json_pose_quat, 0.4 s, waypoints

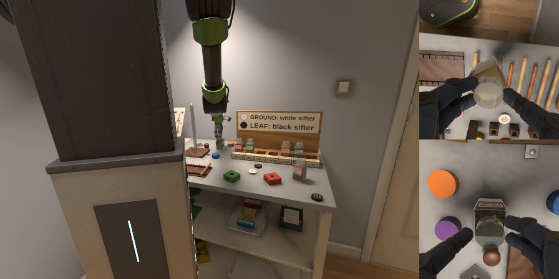R 701 -317 99, 0 0 -100, -93 38 0, 37, tips 0 -28 146, 12 26 147, -12 27 147. L 531 165 185, 0 0 -100, 48 88 0, 28, tips 0 24 145, 12 -21 147, -12 -21 147. Base. Camera -518 -151 478, 95 -8 -31, -10 -99 -6
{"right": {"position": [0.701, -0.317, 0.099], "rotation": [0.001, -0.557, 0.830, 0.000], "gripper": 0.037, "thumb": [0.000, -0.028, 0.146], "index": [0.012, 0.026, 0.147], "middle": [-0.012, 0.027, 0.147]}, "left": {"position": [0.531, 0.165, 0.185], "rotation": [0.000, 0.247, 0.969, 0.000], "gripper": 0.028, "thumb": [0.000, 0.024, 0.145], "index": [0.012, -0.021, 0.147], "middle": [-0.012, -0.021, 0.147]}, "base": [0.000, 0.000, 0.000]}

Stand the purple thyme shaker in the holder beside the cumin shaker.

{"right": {"rotation": [0.000, -0.557, 0.830, 0.002], "gripper": 0.028, "thumb": [0.000, -0.025, 0.146], "index": [0.012, 0.025, 0.147], "middle": [-0.012, 0.018, 0.147]}, "left": {"position": [0.531, 0.166, 0.185], "rotation": [0.000, 0.255, 0.967, -0.001], "gripper": 0.014, "thumb": [0.000, 0.018, 0.144], "index": [0.012, -0.017, 0.146], "middle": [-0.012, -0.017, 0.146]}}
